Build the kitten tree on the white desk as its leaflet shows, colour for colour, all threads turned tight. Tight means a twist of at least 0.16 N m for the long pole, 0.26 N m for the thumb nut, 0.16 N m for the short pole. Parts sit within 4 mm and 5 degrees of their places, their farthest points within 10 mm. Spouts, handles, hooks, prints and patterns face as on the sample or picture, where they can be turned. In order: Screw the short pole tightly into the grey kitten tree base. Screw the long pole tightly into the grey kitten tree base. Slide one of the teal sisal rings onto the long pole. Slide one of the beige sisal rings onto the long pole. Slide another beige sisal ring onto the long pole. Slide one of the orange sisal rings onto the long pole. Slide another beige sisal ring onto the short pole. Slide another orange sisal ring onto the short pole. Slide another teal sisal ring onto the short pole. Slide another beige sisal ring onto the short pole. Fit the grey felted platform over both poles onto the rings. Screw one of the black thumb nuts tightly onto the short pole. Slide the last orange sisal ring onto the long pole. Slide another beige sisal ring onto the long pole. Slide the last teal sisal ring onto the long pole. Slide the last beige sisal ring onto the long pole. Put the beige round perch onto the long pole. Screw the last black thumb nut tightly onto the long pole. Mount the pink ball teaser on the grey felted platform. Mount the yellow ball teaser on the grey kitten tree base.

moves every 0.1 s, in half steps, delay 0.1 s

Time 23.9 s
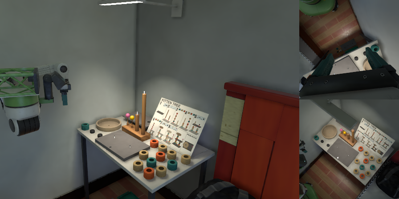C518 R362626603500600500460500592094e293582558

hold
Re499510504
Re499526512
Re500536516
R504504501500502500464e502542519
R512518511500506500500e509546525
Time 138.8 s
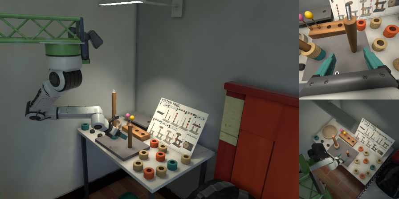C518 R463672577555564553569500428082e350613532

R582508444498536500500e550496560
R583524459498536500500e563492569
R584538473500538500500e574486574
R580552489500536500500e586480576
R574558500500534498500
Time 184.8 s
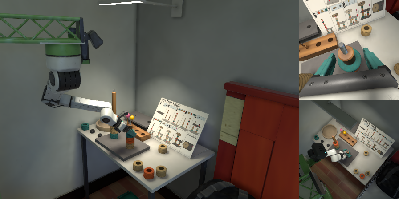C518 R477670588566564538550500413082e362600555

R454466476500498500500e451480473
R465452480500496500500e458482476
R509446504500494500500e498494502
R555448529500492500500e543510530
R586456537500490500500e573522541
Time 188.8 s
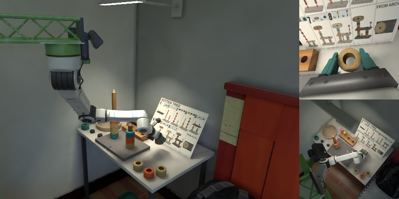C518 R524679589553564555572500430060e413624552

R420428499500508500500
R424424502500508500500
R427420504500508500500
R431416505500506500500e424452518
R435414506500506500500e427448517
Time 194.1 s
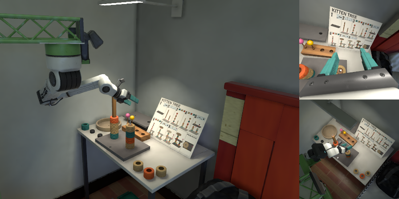C518 R480617590571556543569458440064e357599553

hold
hold
B501501500
B505506500
B510512500
B516518500
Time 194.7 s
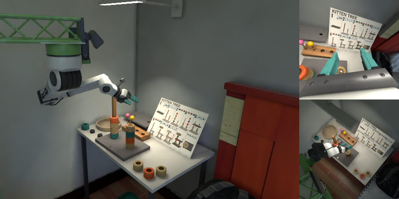C518 R480617592571555543569459440064e357599554

B521523500
B525529499
B529534499
B534538500
B537542500
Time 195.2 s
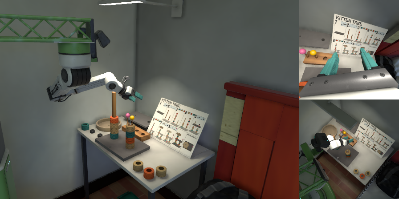C518 R487617611571556543568459440064e363599571

B539545499
B541547499
R500500500 B542548500
B543549500
B543549499
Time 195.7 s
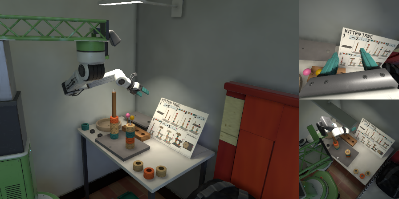C518 R497617643571556543568459440064e374599602

B542548499
B540546499
B538543499
B535540500
B531536500
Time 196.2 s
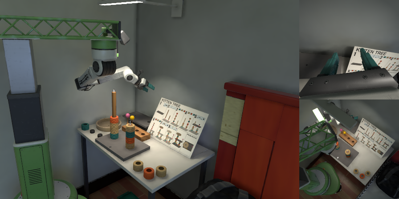C518 R508617674571556542568458440064e385599635

B527531500
B523526499
B518520499
B512514500
B507508500
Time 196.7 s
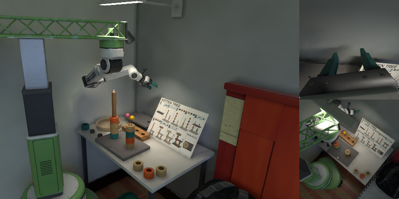C518 R515617693571556542568458440064e392599656

hold
hold
hold
hold
hold
hold
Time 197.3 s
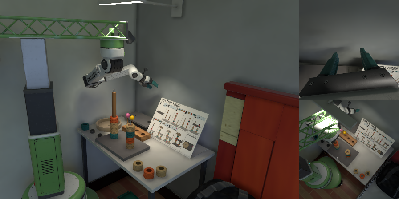C518 R515617694572556542568459440064e392599657

R500496500
R500486500e500486500
R500470500e500470500
R500456500e500456500
R500446500e500450502
R500444500e499448504
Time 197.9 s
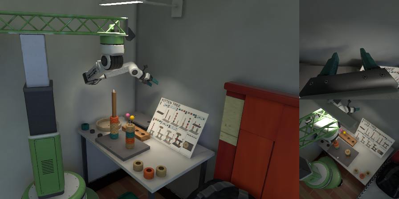C518 R515608694572555542568458440064e392591658

R500450498e500452502
R500456498e500456500
R500464500e501462496
R500478500e499472494
hold
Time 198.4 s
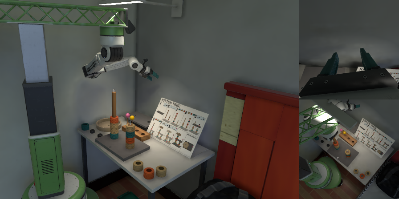C518 R515598694571556542568459440064e392581658

hold
hold
hold
hold
R492518498499498494500
R484542497497496485500
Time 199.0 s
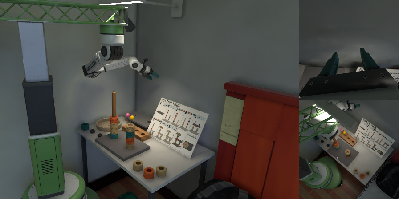C518 R515598694572556542568459440064e392580657

R477566493495492476500
R473580492492490470500
R469590491491492465500e465548408
R469592491489494465500e468522433
R465592492487494466500e470490471
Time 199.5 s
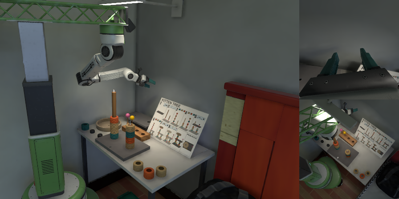C518 R509615692580541545560441446064e385592638

R461592491486494470500
R454592494484494472500
R452588495479496473500
R447586500475498476500
R445584500474498480500
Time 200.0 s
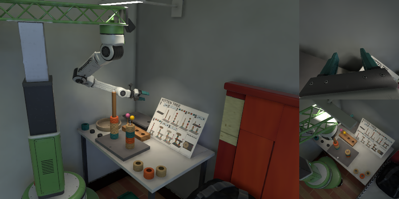C518 R497642690587524544542418461064e381583643

R440582501470498485500
R436580502468500489500e514496520
R433576506465500492500e508502508
R431574505464498496500e504508499
R431572505463498500500e502506498
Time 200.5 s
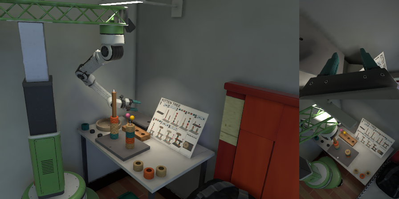C518 R482662691589524539532407484064e383582647

R435570506464498504500e506510499
R454580506470498506500e516530491
R473588502479498503500e530552484
R490576498e536554485
R500552498
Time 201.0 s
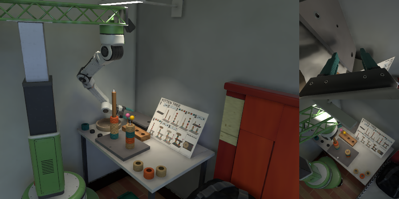C518 R468683692588535532534406511064e387588646

R502528498
hold
hold
hold
hold
R513502505
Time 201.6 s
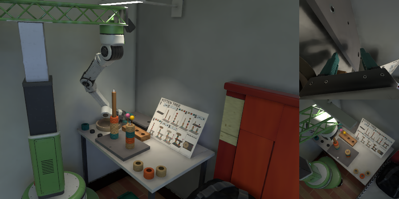C518 R468690692588536532534407512064e392594644

R526504510
R532508511498500502500
R530508513
R530508513
R530508511
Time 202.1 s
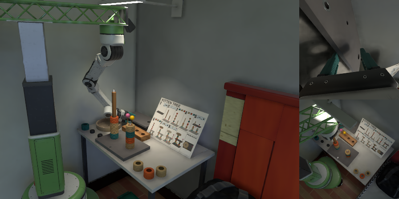C518 R475691694588537531535407513064e397596647

R531510509
R530508511500498498500
R525502510501498494500
R515492505501498488500
R505480503500498480500
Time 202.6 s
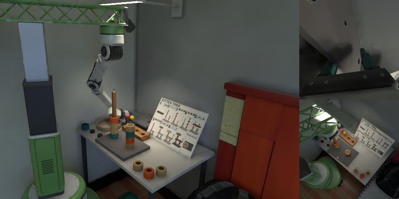C518 R482693697588535532533406513064e403599648

R498474502502498472500
R496476501501500476500
R496482499502500482500
hold
R498496498501500496500
